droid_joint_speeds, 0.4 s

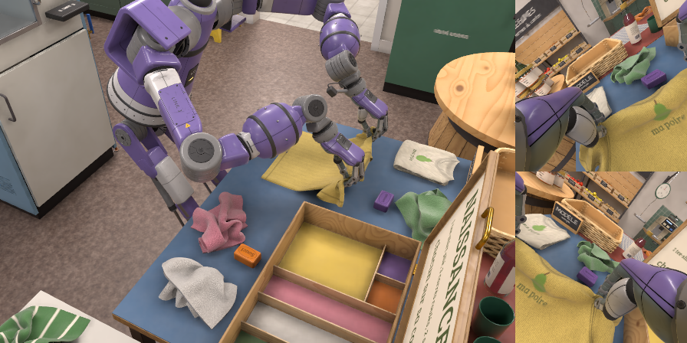R joints 82 35 -63 104 28 -80 59, 577 -100 886, 6 0 -100, 100 0 6, 0, tips 17 46 121, 20 60 126, 6 57 125, -12 51 122. L joints 110 39 -100 105 40 -66 80, 578 106 886, 6 0 -100, -100 0 -6, 0, tips 16 -48 121, 22 -59 126, 5 -58 125, -12 -52 122. Torso joints 416. Base. Camera 765 -1006 1699, -33 67 -66, 89 45 0

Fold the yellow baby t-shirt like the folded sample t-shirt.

[0.13, 0.05, 0.13, 0.27, -0.04, -0.19, 0.02, 1.00, 0.000, 0.000, 0.000, 0.000, 0.000, 0.000, 0.000, 0.000, 0.000, 0.000, 0.000, 0.000, 0.17, 0.10, 0.14, 0.27, -0.07, -0.21, 0.03, 1.00, 0.000, 0.000, 0.000, 0.000, 0.000, 0.000, 0.000, 0.000, 0.000, 0.000, 0.000, 0.000, 0.000, 0.000, 0.000, 0.000]
